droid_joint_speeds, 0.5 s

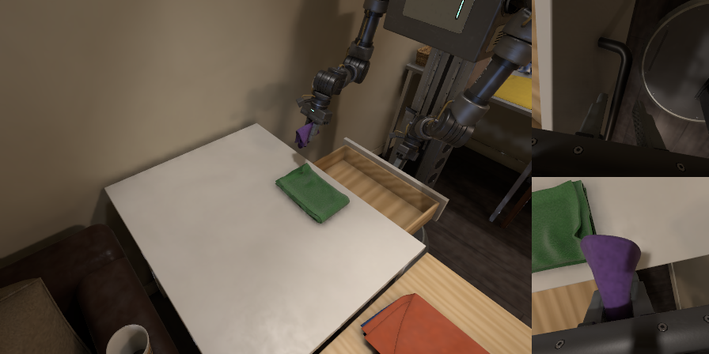R joints 2 5 -25 108 1 -92 19, 448 -141 914, 29 3 -96, 11 -99 0, 22. L joints 20 -3 -137 75 -11 -87 64, 102 44 712, 48 9 -87, -87 -10 -48, 34. Torso joints 939. Base. Camera 1113 628 1627, -39 -63 -68, -85 52 0

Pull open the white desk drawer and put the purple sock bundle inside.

[-0.06, 0.26, -0.44, 0.16, 0.09, -0.01, 0.48, 0.85, 0.00, 0.03, 0.04, 0.15, -0.01, -0.13, -0.02, 0.69, 0.000, 0.000, 0.000, 0.000]
